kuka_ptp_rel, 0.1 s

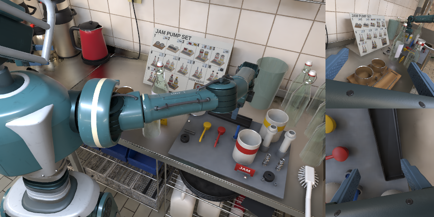R joints 95 76 -116 53 -75 74 -90, 397 -666 90, 1 1 -100, 91 -42 1, 76. L joints 67 66 -76 98 -12 45 -93, 498 167 274, 24 -97 -10, -97 -24 -1, 110. Torso joints 502. Base. Camera -400 -401 819, 73 6 -68, 7 -100 0

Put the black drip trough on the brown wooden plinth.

R: PTP_REL {A1 0.37, A2 -0.51, A3 -0.17, A4 0.31, A5 -1.18, A6 0.17, A7 1.11}
